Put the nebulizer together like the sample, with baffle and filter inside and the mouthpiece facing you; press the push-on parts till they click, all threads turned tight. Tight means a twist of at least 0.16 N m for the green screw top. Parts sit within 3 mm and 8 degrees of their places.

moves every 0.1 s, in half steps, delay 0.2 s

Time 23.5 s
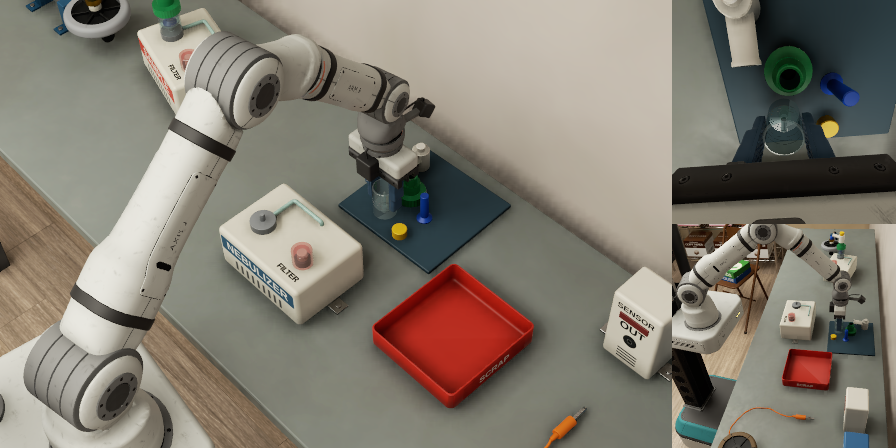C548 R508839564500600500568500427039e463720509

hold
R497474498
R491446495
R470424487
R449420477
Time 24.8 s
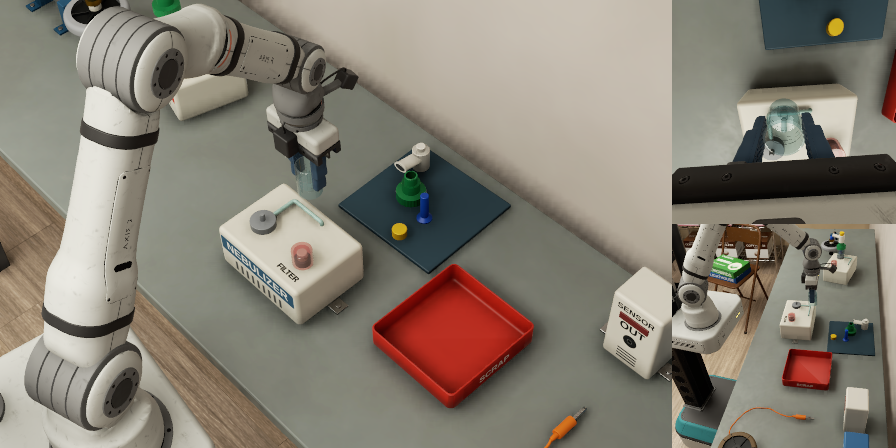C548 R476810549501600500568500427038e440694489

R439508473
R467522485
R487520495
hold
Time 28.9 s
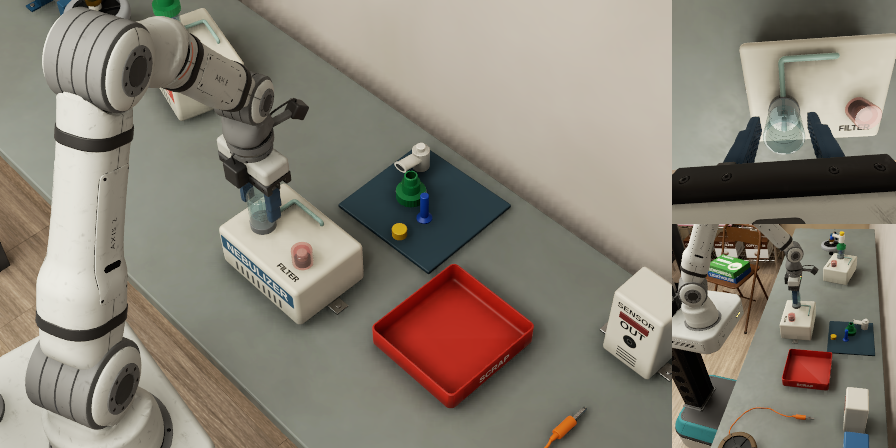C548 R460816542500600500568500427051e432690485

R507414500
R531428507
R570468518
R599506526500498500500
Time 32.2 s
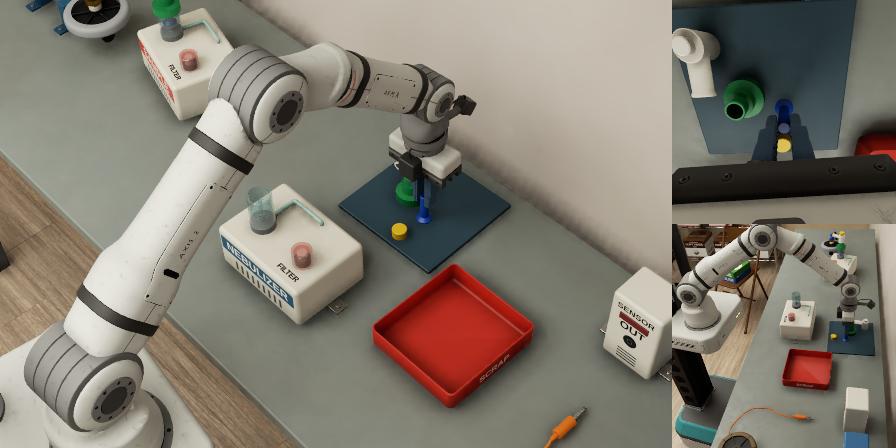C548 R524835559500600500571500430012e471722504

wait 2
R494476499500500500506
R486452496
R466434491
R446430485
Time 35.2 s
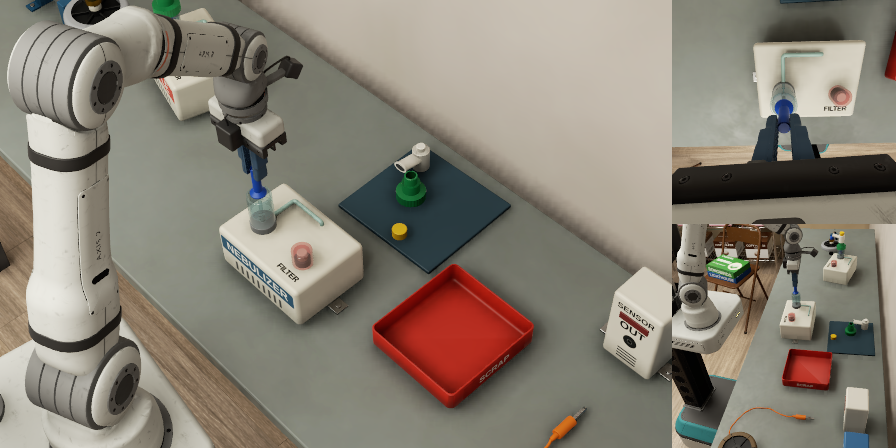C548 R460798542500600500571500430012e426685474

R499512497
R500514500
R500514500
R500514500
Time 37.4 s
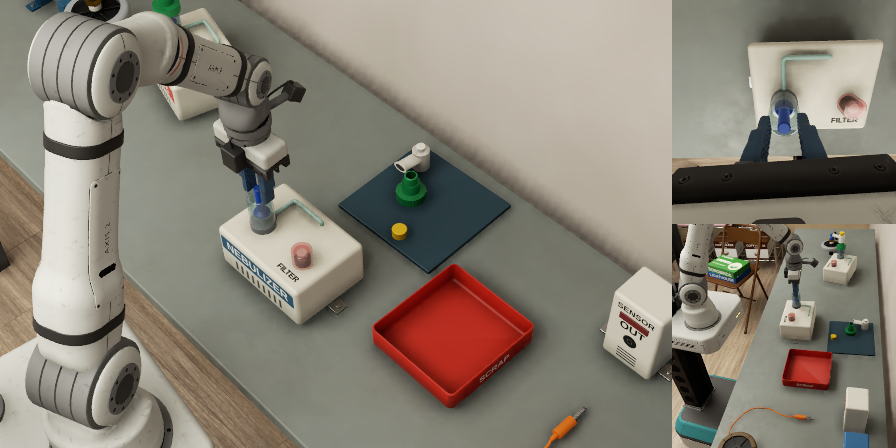C548 R460808542500600500571500430033e429687480

R582480535
R593496539
R594508537
R594516537
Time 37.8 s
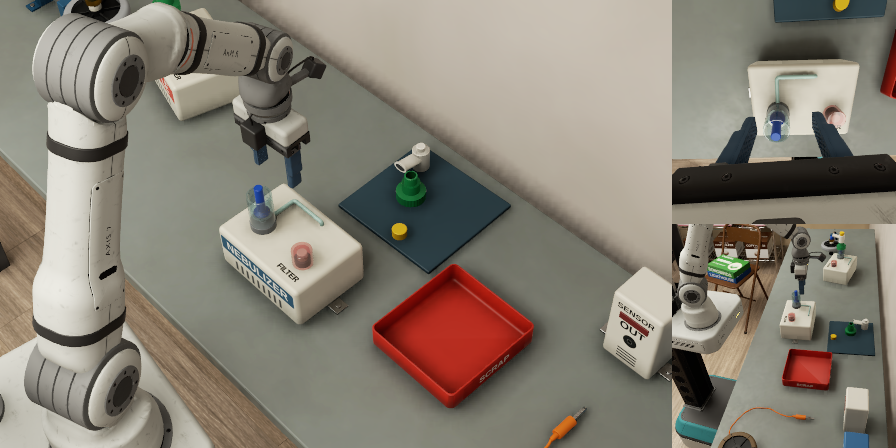C548 R470800547500600500571500430061e433688481

R593522539500490500500
R593526539500470500500
R592528536501450498500
R591530535501432498500
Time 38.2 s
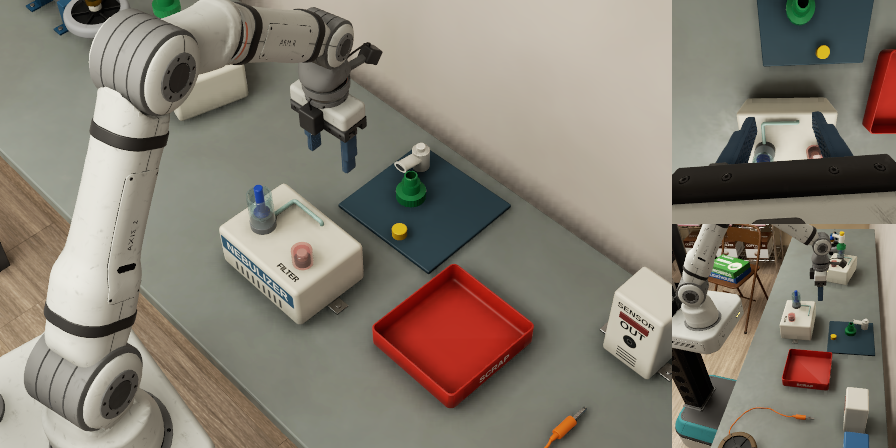C548 R490803555499600500573501432061e445696490

R590534537501422498500
R590536537501420498500
R588540536501420498500
R585544534501420498500
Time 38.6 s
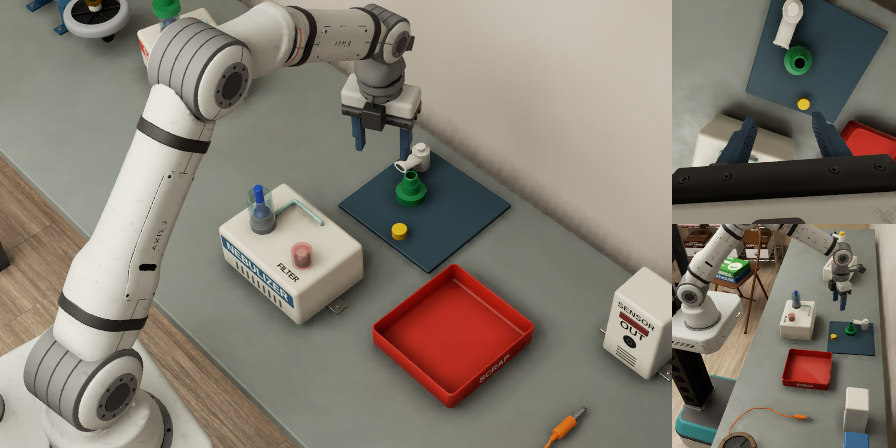C548 R510810563499600500596501471061e458708500

R577550531500420500500
R564556526500420500500
R541556517501430498500
R517548507501448498500
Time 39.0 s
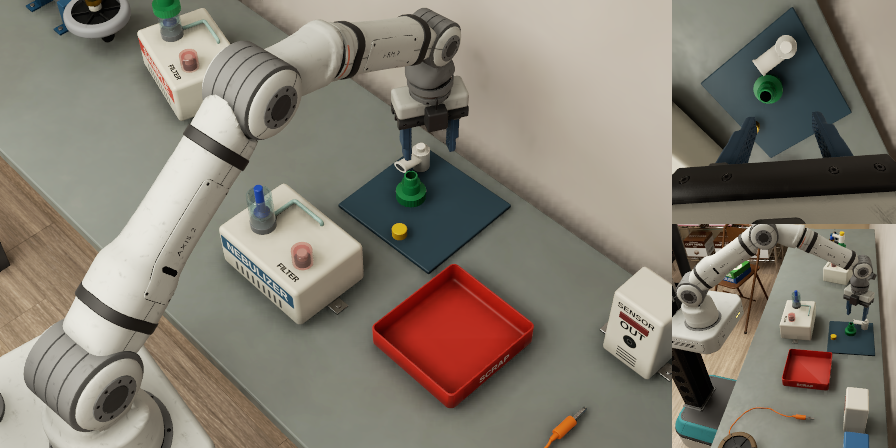C548 R528819570499600500596501530061e470725507

R503530502501470498500
R500514500501488498500
hold
hold
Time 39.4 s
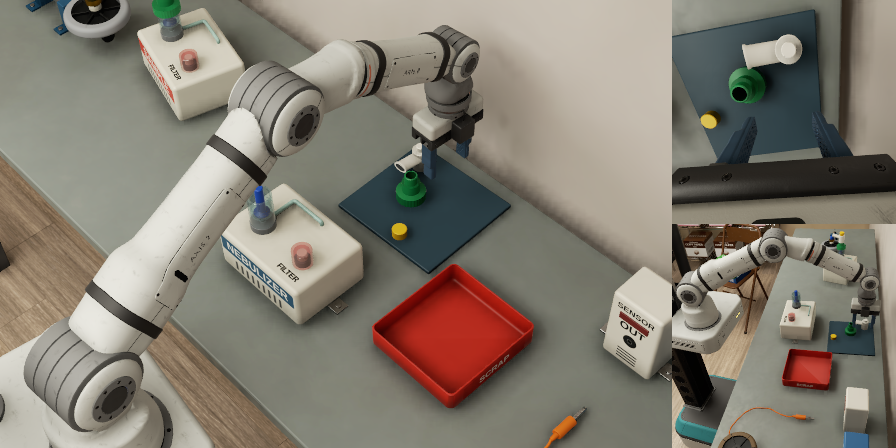C548 R534829572499600500577501564061e475735511

hold
hold
R480498498500498500500
R461498495500496500500
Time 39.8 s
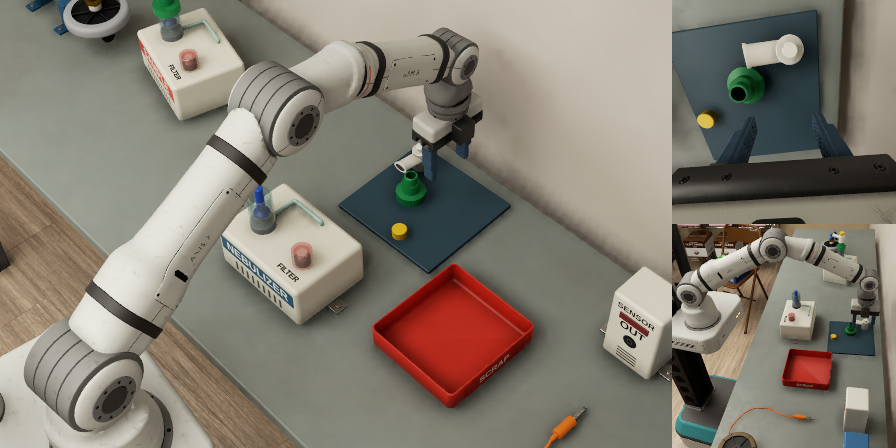C548 R534830573500600500576500565061e475734511

R447498494500494500500
R445498495500494500500
R454500496500496500500
R464500497500496500500
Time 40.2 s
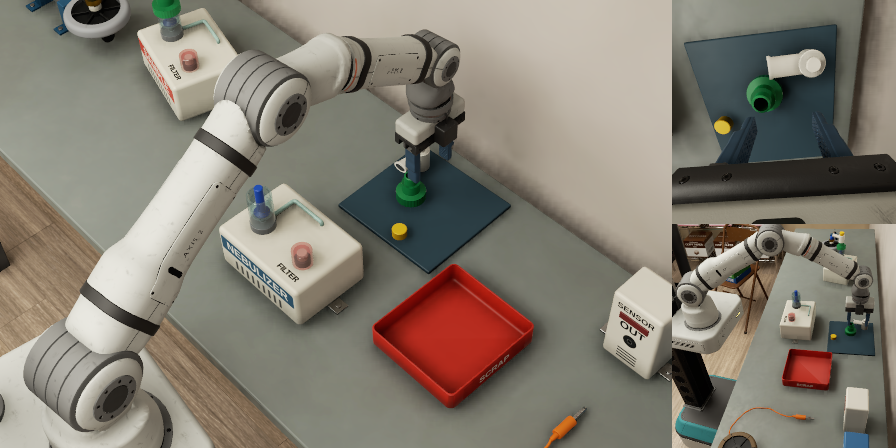C548 R525830572500600500574500567061e471729510

R480500498
hold
hold
hold
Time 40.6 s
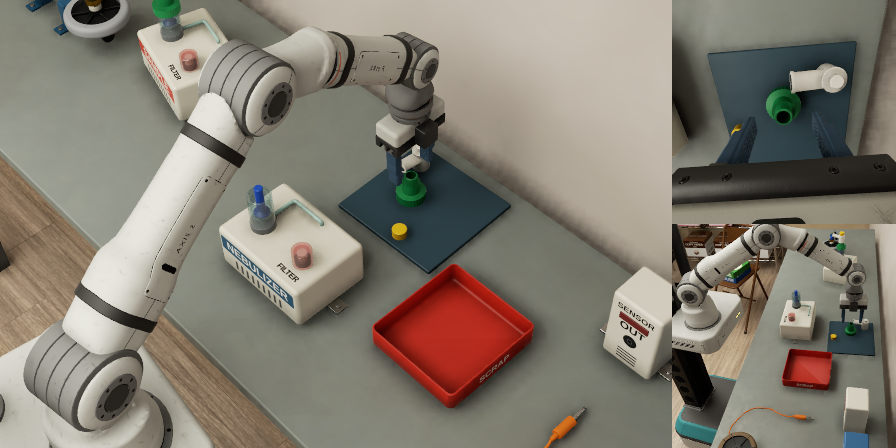C548 R519830571500600500572500569061e467724510

R500522500
R500544500
R500558500
R500558500
R499548497
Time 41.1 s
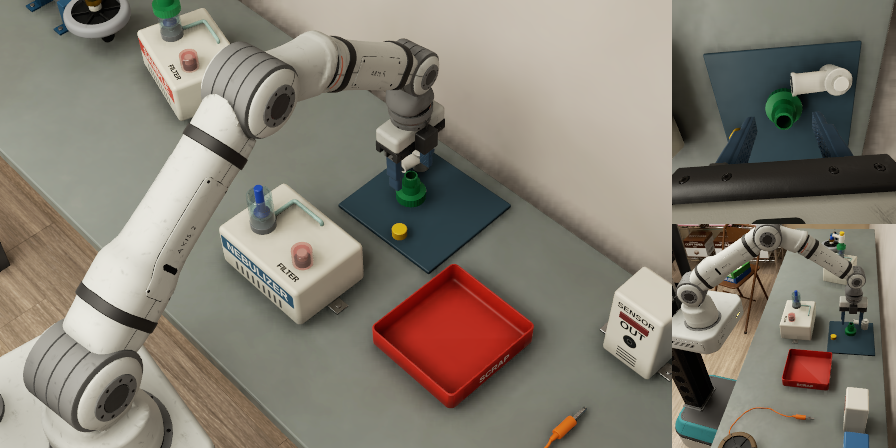C548 R519834571500600500572500569061e468727511

R500532500
R500514500
R500504500
hold
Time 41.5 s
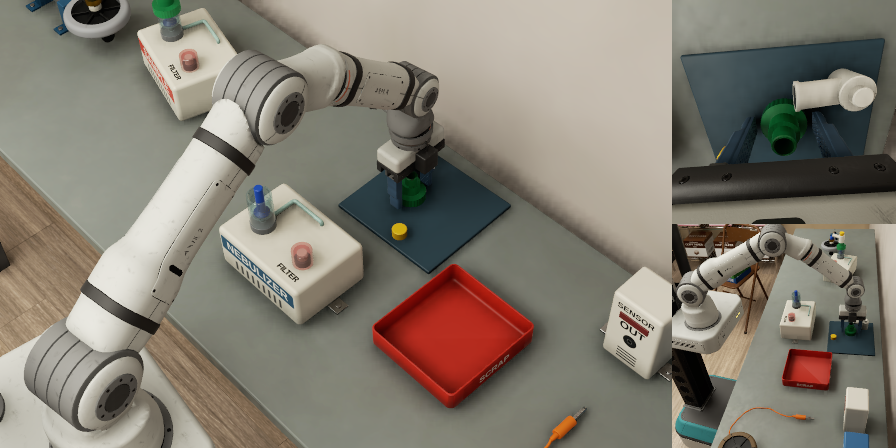C548 R519844571500600500572500569061e470732513

R500500500500500500460
R500498500500500500460
R500498500500500500460
R500498500500500500460
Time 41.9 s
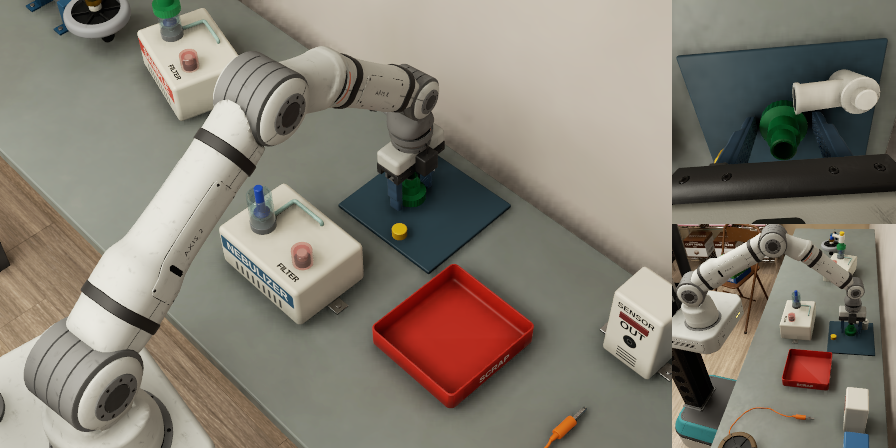C548 R519845571500600500572500569060e470732513

R500500500500500500490
R498500499500500500490
R498500499500500500490
hold
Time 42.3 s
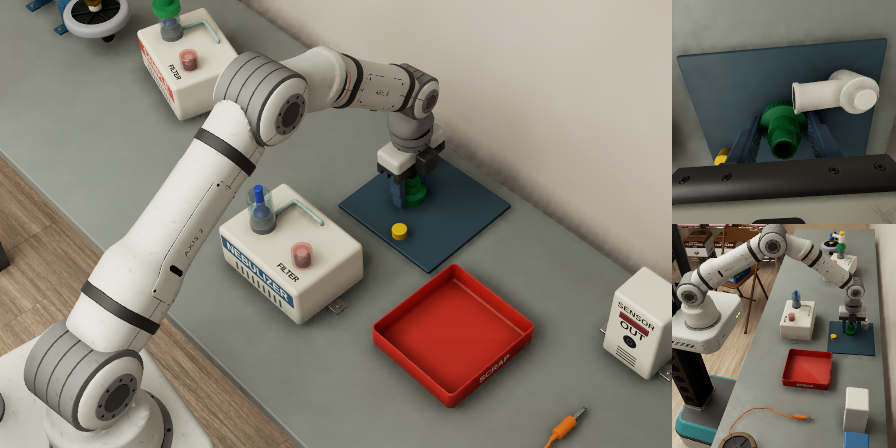C548 R519845571500600500572500569049e470732513

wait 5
R500474500
R498446499
R485422491
R465414481500496500500
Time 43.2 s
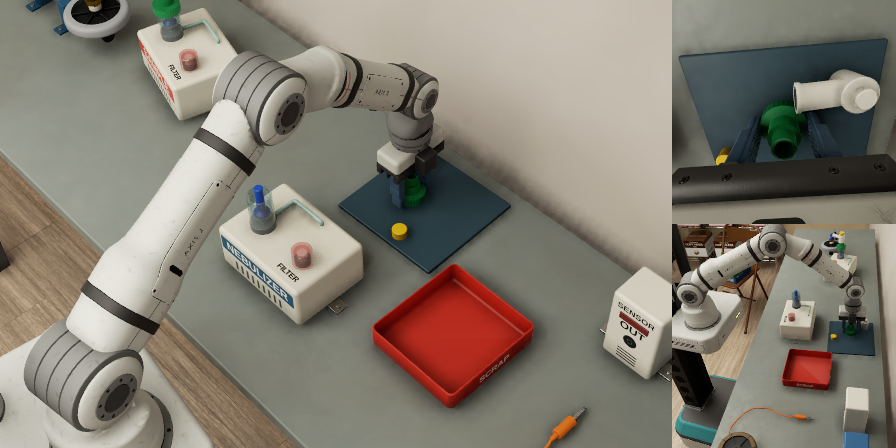C548 R519843571500600500572500569049e470731513

R444416474500480500500
R429422467499462502500
R422432463497444501500
R418436461497430501500
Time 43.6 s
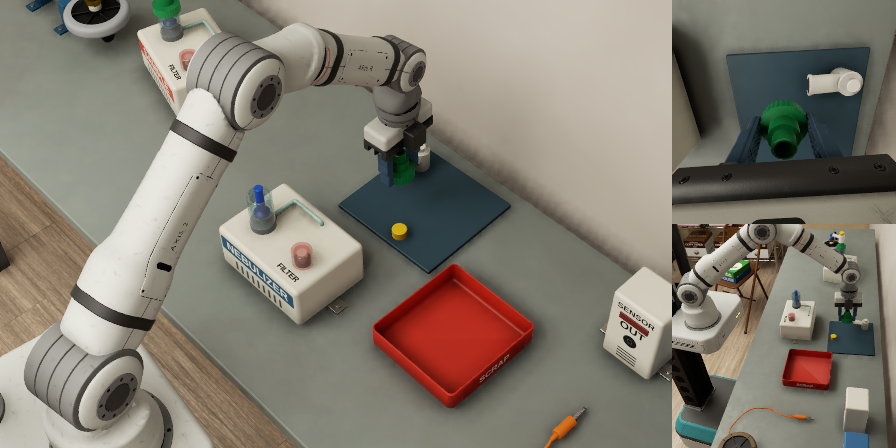C548 R512826568500600501568499573049e463717507

R415442459500424500500
R413446458500422500500
R412450457499422502500
R412452457499424502500
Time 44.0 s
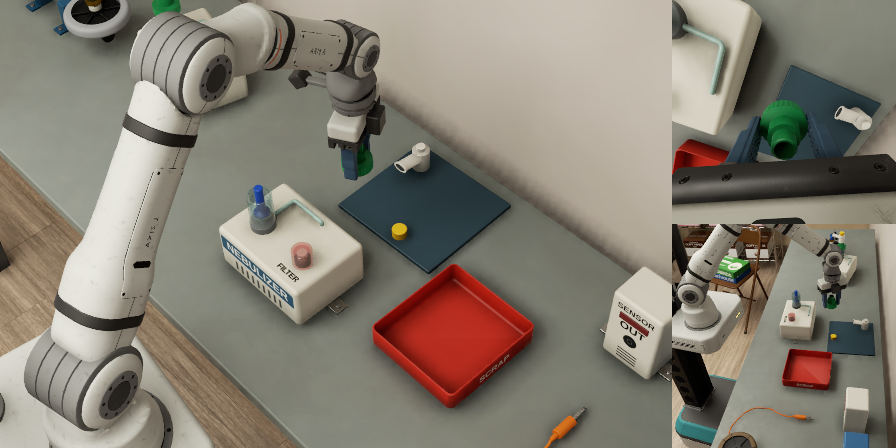C548 R495813559501600500527499596049e450702497

R410456456499424502500
R408462455499424502500
R411476459498424499500
R419490464500428500500
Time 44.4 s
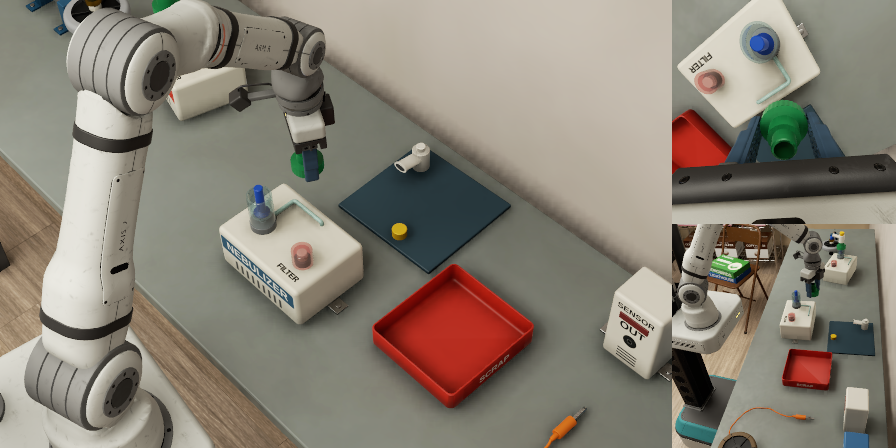C548 R476802550500600501471499596049e436691485

R449510477499442502500
R478524489499462502500
R497524498499482502500
R500512500500494500500
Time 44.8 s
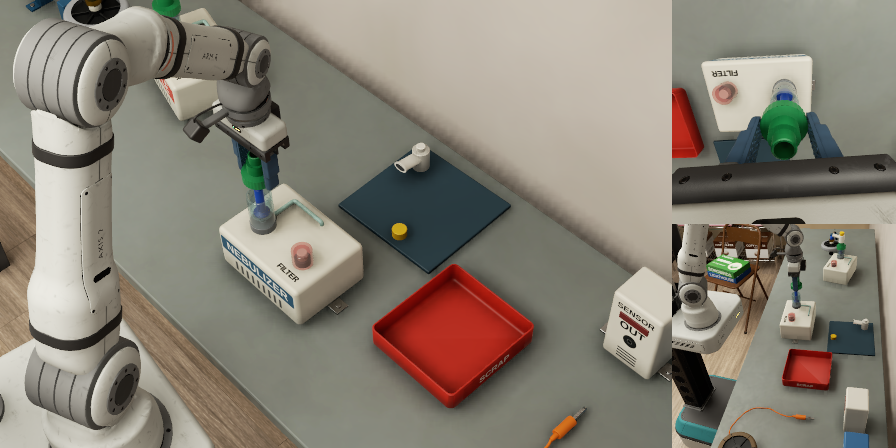C548 R460800542500600500428500569049e427685476

hold
hold
hold
R500500500
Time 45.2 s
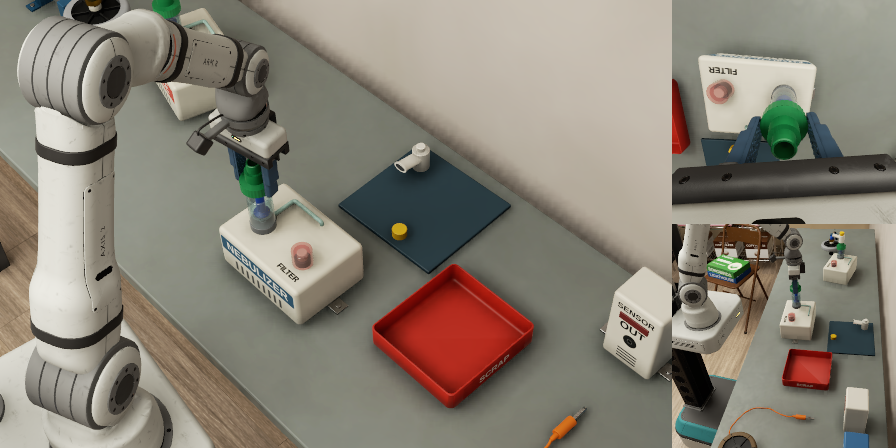C548 R460803542500600500422500563049e428686477

R500502500
R502508501
R502514501500502500500
R503518499500516500500
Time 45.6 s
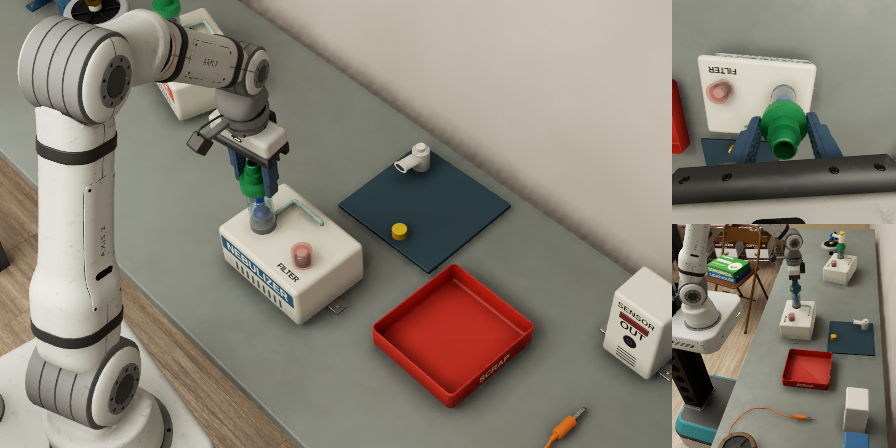C548 R460804542500600500422500563049e428686477

R501518498500530500500
R500512500500536500500
R500508500500538500500
R500506500500538500500
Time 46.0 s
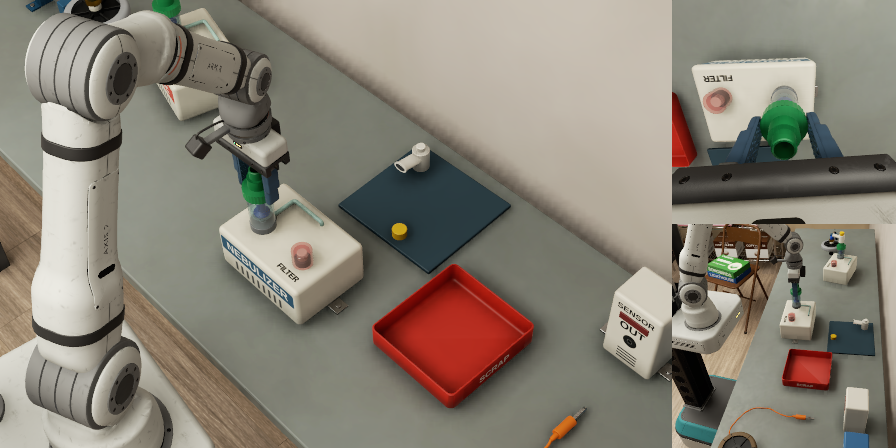C548 R460807542500600500432500573049e429687479

R500504500500538500500
R498502499500536500500
R500504500500536500500
R500504500500538500500
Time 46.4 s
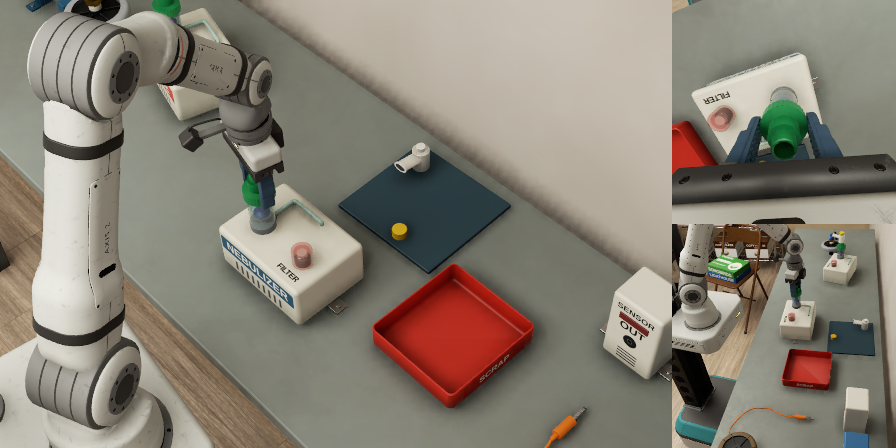C548 R460808542500600500455500589049e430687480

R500506500500536500500
R500506500500522500500
R500508500
R502506501
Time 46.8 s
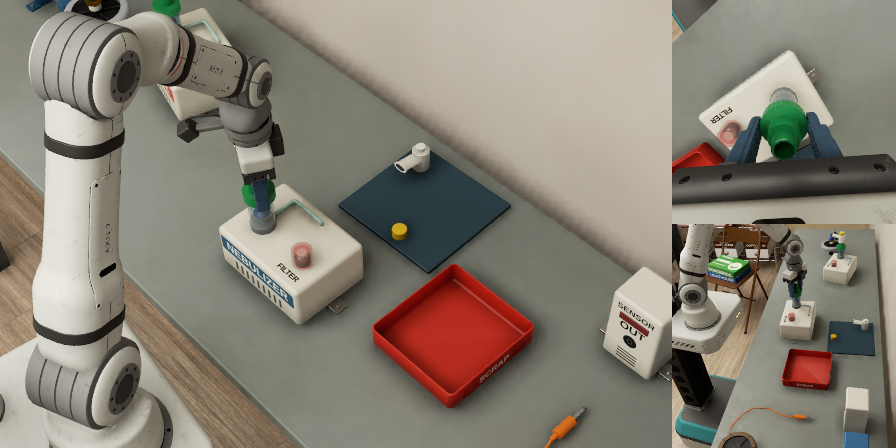C548 R460809542500600500480500598049e430688481

hold
hold
R500504500501526498500
R500504500500554500500
R500504500500578500500
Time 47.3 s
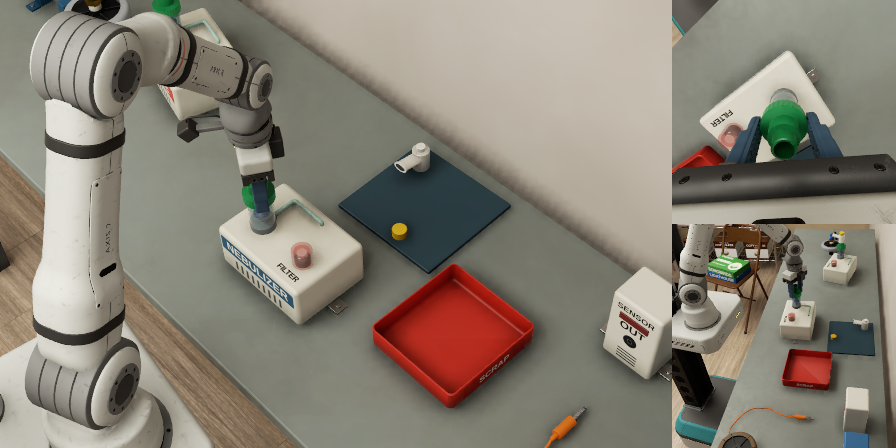C548 R460810542500600500481500598049e430688481

R500504500500596500500
R500504500500604500500
R500504500500606500500
R500504500500606500500
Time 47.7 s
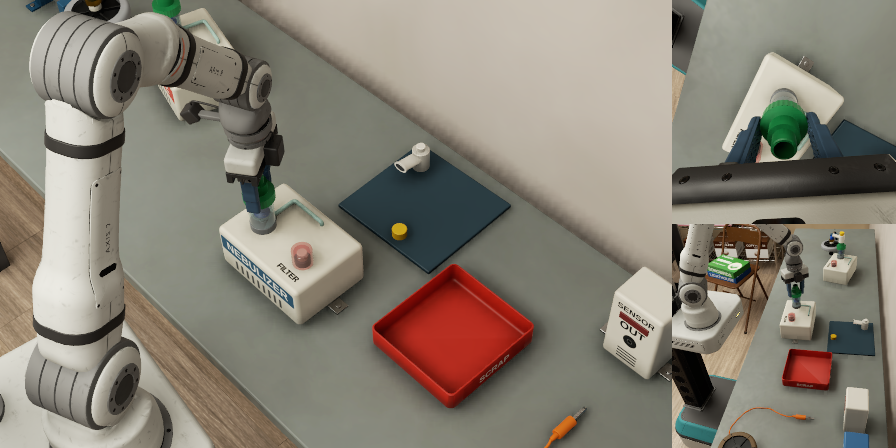C548 R460810542500600500533500594049e430688481

R499504502500608500500
R499504502500608500500
R499504502500606500500
R499504502500606500500
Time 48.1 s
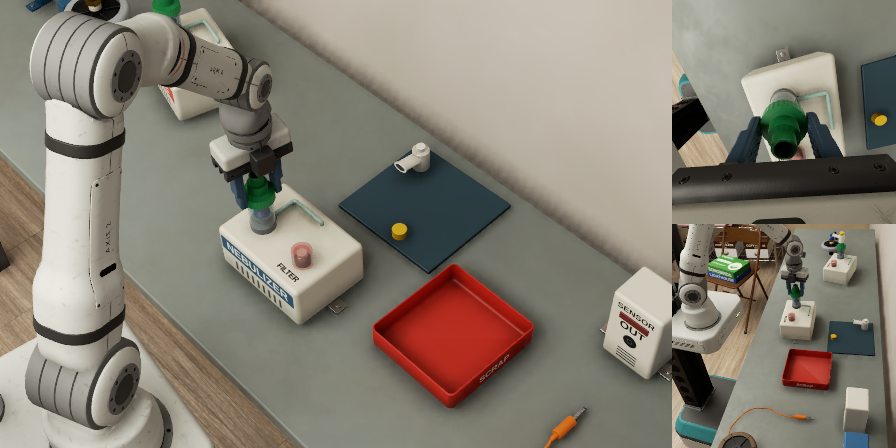C548 R460810542500600500590500544049e430688481

R501504503501606498500
R501504503501606498500
R502504501500606500500
R502504501500608500500
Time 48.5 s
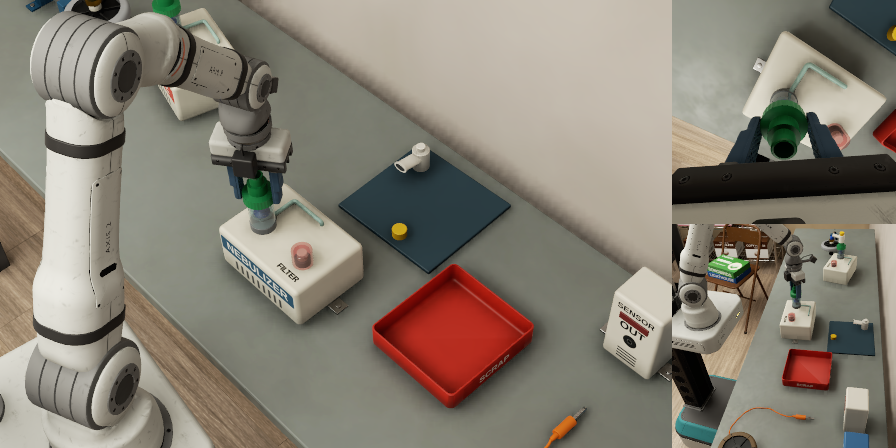C548 R460810542500600500595500468049e430688481

R502504501501608498500
R502504501501606498500
R502504501500606500500
R502504501500606500500
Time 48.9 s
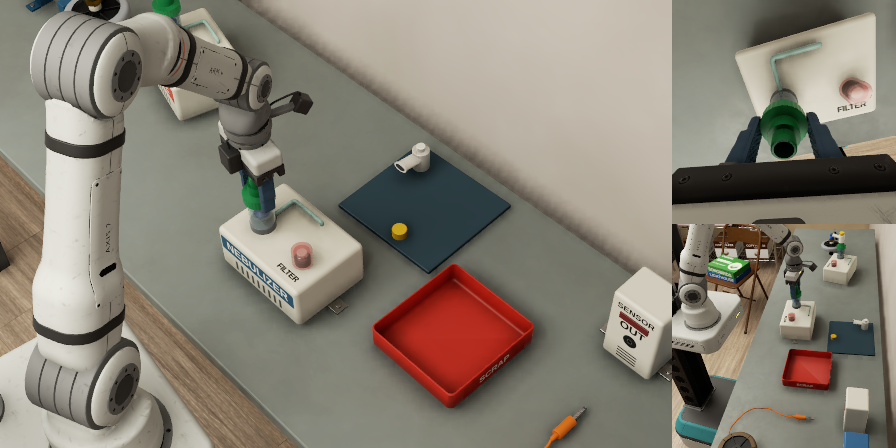C548 R460810542500600500544500410049e430688481

R502504501501606498500
R502504501501606498500
R502504501500608500500
R502504501500608500500
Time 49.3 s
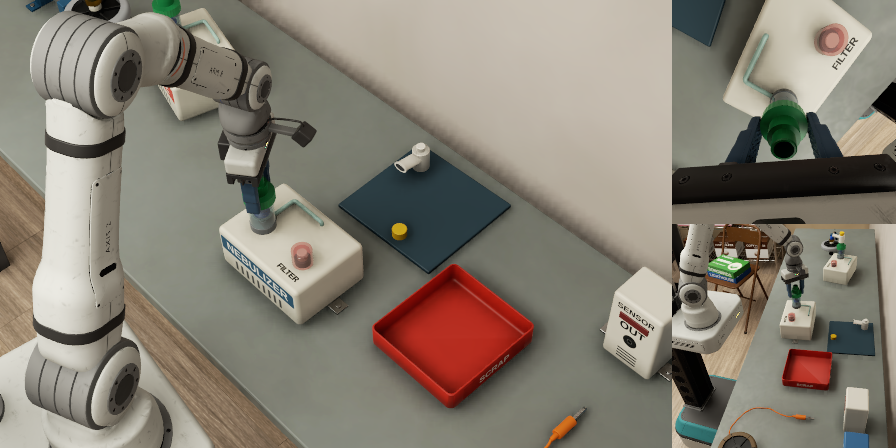C548 R460810542500600500469500405049e430688481

R502504501501606498500
R502504501501606498500
R502504501500604500500
R500504500500590500500
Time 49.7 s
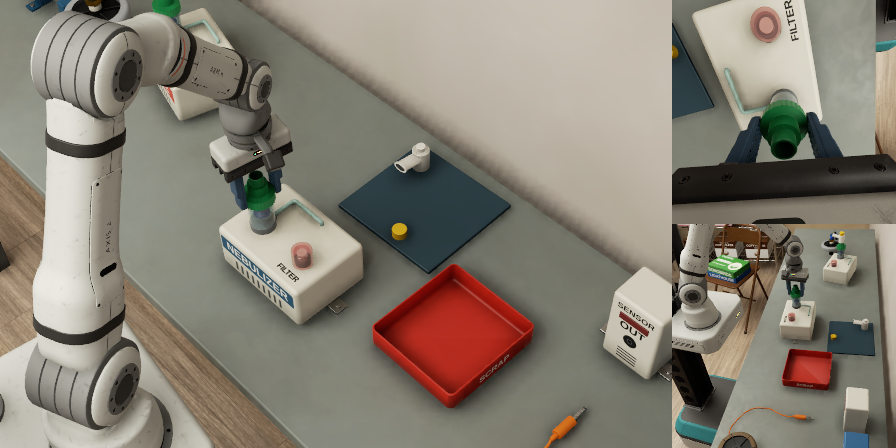C548 R460810542500600500411500455049e430688482

R500504500501568498500
R500502500500538500500
R500502500500514500500
hold
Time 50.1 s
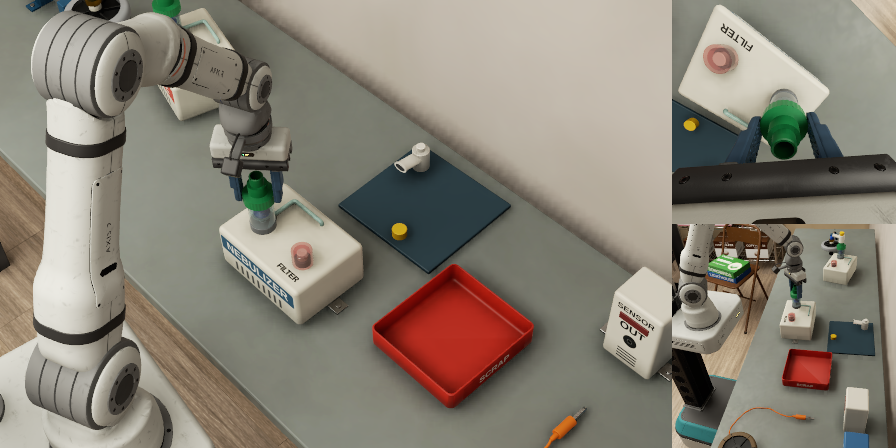C548 R460810542500600500402500517049e430688482

hold
R500502500500500500510
hold
hold
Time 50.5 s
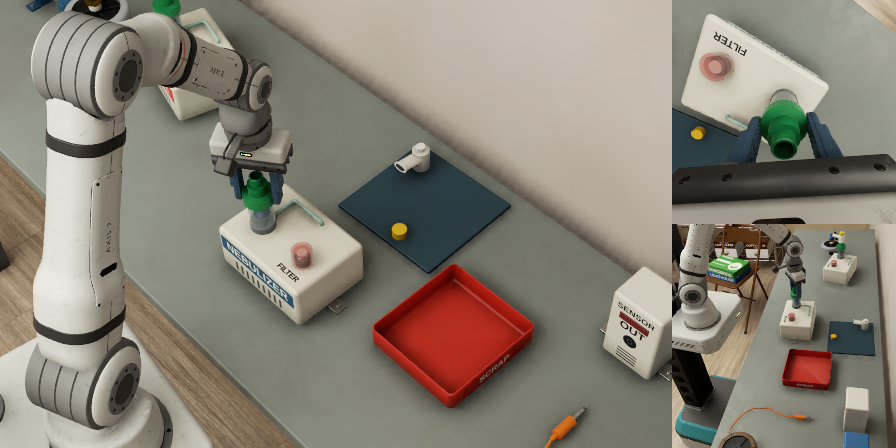C548 R460811542500600500403500524049e430688482

hold
R500500500500496500500
R500498500500472500500
R500498500500444500500
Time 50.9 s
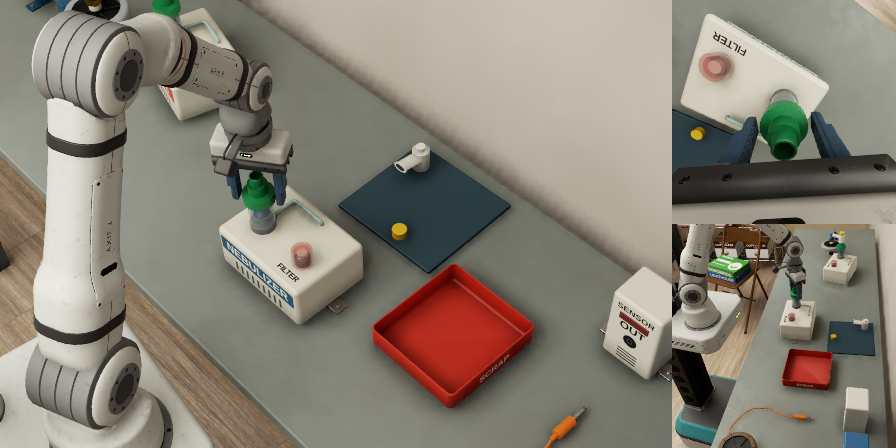C548 R460811542500600500403500524059e430688482

R500498500500416500500
R500498500500398500500
R500500500500390500500
R501500498500390500500
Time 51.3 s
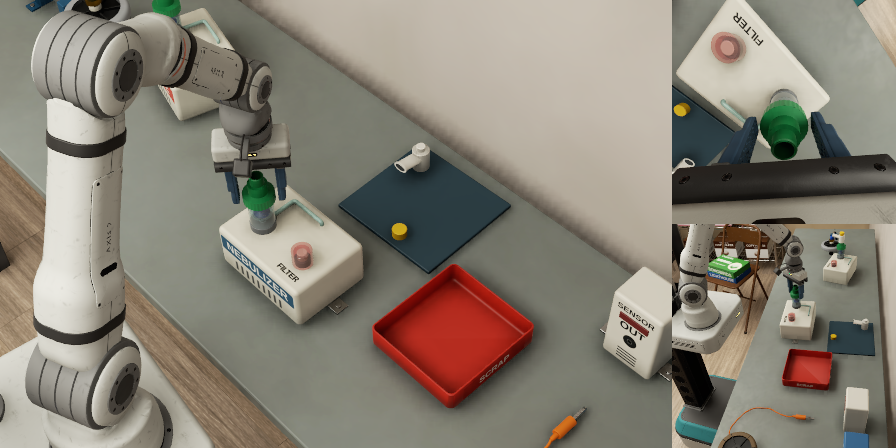C548 R460811542500600500401500486059e430688482

R501500498500390500500
R500500500500388500500
R500500500500388500500
R500500500500388500500
